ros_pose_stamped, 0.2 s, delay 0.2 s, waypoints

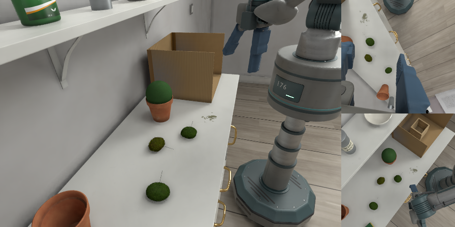R 589 171 356, 0 0 -100, 0 100 0, 90. Camera 994 545 563, -33 -76 -56, -90 43 -6
pose: {position: {x: 0.5889, y: 0.1714, z: 0.3564}, orientation: {x: 0.001, y: -1.000, z: 0.001, w: 0.001}}
gripper: {position: 0.0900}

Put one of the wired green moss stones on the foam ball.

pose: {position: {x: 0.5882, y: 0.1715, z: 0.3180}, orientation: {x: 0.000, y: -1.000, z: 0.000, w: 0.001}}
